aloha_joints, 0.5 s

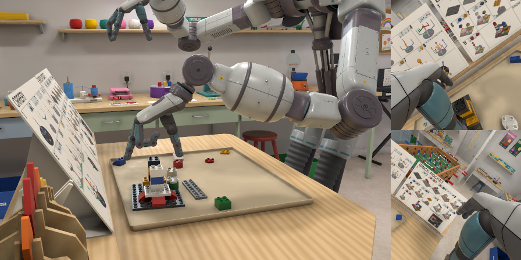R joints 66 57 -34 120 56 -94 43, 650 -300 428, 0 0 -100, 100 0 0, 119, tips 21 -14 152, 30 130 154, 6 130 155. L joints 39 27 -23 97 28 -73 13, 748 207 106, 1 -1 -100, -98 21 -1, 84, tips 22 13 152, 21 -130 153, 8 -54 93. Torso joints 544. Camera 1064 1140 390, -42 -88 -22, -90 43 -1
[0.673, 0.475, -0.402, 1.699, 0.483, -1.277, 0.230, 0.71, 0.022, 0.013, 0.152, 0.021, -0.130, 0.153, 0.008, -0.054, 0.093, 1.153, 0.992, -0.598, 2.087, 0.969, -1.642, 0.748, 1.00, 0.021, -0.014, 0.152, 0.030, 0.130, 0.154, 0.006, 0.130, 0.155, 0.544]

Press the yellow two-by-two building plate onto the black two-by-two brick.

[0.660, 0.515, -0.425, 1.722, 0.621, -1.240, 0.073, 0.56, 0.022, -0.002, 0.153, 0.022, -0.120, 0.155, 0.008, -0.054, 0.092, 1.153, 0.992, -0.598, 2.088, 0.969, -1.642, 0.749, 1.00, 0.021, -0.014, 0.152, 0.030, 0.130, 0.154, 0.006, 0.130, 0.155, 0.544]
